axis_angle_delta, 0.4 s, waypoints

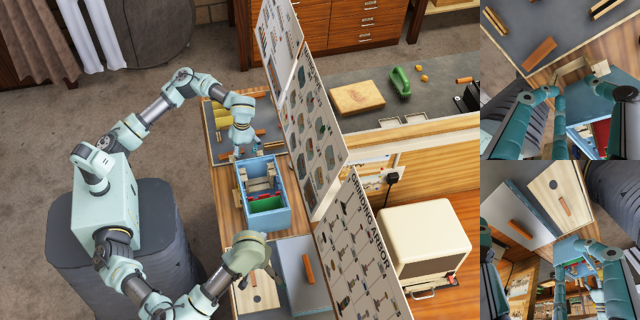R 484 -322 229, 13 34 -93, -50 84 23, 101, tips 0 -109 130, 29 16 146, -29 17 147. L 503 159 116, -11 0 -99, 99 -1 -11, 31, tips 0 50 147, 9 -5 147, -9 -5 147. Base. Camera 414 -936 1527, 5 60 -80, 98 -16 -7

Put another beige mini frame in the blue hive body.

right position: 0.0 0.0 0.0; gripper: 10.2; thumb: 0.0 0.0 0.0; index: 0.0 0.0 0.0; middle: 0.0 0.0 0.0
left position: -0.4 0.1 -1.5; thumb: 0.0 0.0 0.0; index: 0.0 0.0 0.0; middle: 0.0 0.0 0.0
base: 0.0 0.0 0.0
